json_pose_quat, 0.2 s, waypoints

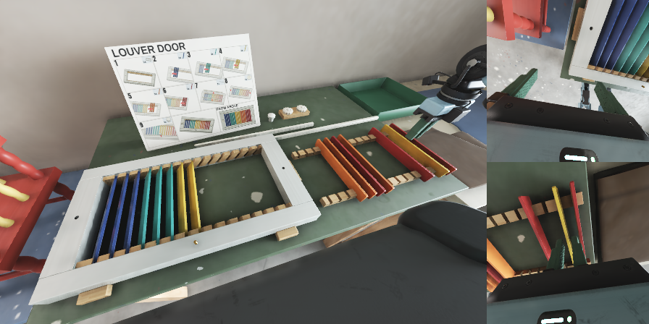R 433 -656 914, -1 -1 -100, 0 -100 1, 16. L 341 352 1029, 0 0 -100, 0 -100 0, 110. Base. Camera 203 -21 1258, 61 -18 -77, -28 -96 0
{"right": {"position": [0.433, -0.656, 0.914], "rotation": [0.004, 1.000, -0.001, -0.004], "gripper": 0.016}, "left": {"position": [0.341, 0.352, 1.029], "rotation": [0.000, 1.000, 0.001, 0.000], "gripper": 0.110}, "base": [0.000, 0.000, 0.000]}

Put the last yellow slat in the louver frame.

{"right": {"position": [0.434, -0.655, 0.893]}, "left": {"position": [0.341, 0.351, 1.029]}}
